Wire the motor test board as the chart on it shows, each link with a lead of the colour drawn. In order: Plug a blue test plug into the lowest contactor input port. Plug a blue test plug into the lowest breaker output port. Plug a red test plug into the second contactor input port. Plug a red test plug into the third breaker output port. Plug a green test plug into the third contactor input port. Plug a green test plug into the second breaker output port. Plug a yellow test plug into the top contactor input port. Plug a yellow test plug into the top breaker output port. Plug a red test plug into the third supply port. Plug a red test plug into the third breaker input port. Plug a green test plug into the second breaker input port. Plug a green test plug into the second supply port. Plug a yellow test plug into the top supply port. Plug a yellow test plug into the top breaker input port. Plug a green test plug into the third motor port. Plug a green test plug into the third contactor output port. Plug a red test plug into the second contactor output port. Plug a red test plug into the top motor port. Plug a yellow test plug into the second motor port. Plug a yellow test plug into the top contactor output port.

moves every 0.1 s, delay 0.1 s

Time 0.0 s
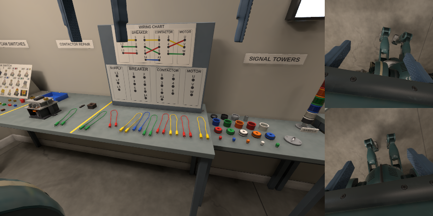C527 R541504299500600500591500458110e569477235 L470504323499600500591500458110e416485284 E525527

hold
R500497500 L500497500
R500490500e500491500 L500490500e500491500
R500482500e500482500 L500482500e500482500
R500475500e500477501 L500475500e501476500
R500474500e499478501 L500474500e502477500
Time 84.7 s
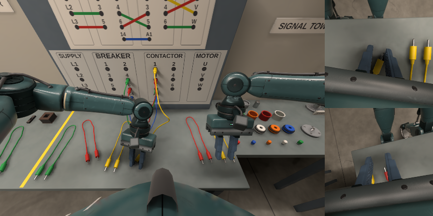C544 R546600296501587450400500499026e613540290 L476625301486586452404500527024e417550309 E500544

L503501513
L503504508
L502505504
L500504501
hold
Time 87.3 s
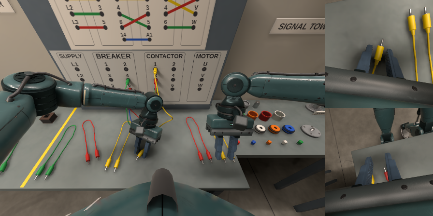C544 R546600296501587450400500499026e613540291 L478626312478586455410500544027e426551312 E500544

hold
hold
hold
hold
hold
L497497498500499500500
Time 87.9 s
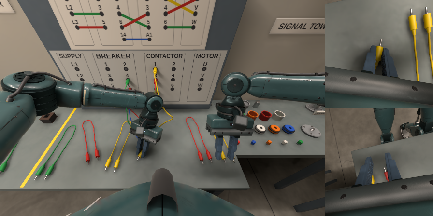C544 R546600296501587450400500499026e613540291 L479626312478587455410500544012e426551312 E500544

L495488494
L492474486500495500500e483481497
L487463476500488500500
L485457474500480500500
L485455481499472500500
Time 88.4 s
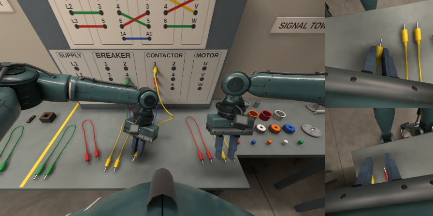C544 R546599296501587450400500499026e613540290 L475616306482587454407500537012e418544310 E500544

L488456490499467500500e458479478
L490458496499464500500e460478475
L491462500500463500500
L491468503500462500500
L491472506500461499500
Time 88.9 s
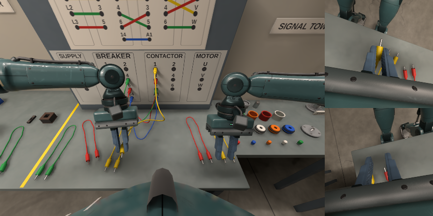C544 R546600296501587450400500499026e613540290 L469595301510587452402500480012e397534298 E500544

L491476508500460499500e467492466
L491480509500460500500e472493467
L492482510499460500500e475494467
L492484512499460500500
L493485513500460500500
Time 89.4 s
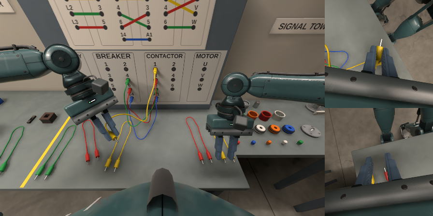C544 R546600296501587450400500499026e613540290 L465583305539587470439500421012e381530281 E500544

L494485514500459500500
L495485514499459500500
L496486516498459500500e492495482
L496487517498459500500e495492486
L497487518498460499500
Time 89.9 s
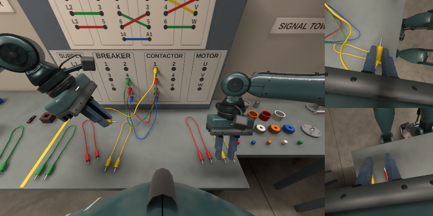C544 R546600296501587450400500499026e613540290 L461575313550587502507498400012e373530268 E500544

L498488519498459499500
L499488520498459498500
L499488521498459498500
L499486525498460497500e513479513
L500486530498461496500e517475517
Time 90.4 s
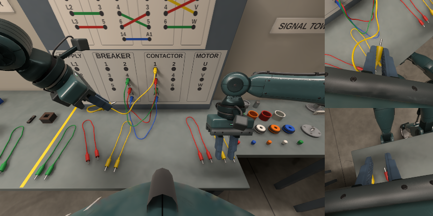C544 R546600296501587450400500499026e613540290 L460569323539586532571494430012e374524268 E500544

L501485537498462495500
L502485543498465494500
L503488550499470493500
L504495555500476493500e527490528
L504506553500483494500e525496527
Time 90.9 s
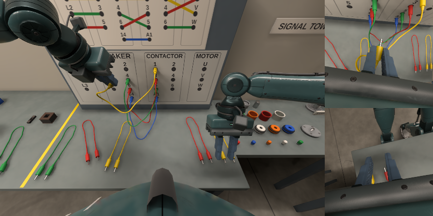C544 R546600296501587450400500499026e613540290 L461562343521586547598484485012e385514279 E500544

L503517545e520504524
L502521533
L501517521501500500500
L500510511
hold
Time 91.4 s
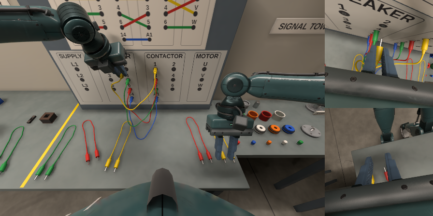C544 R546600296501587450400500499026e613540290 L462568363517585550598479501012e394515290 E500544

hold
hold
L500500505499499500500
L500500510
L501500512
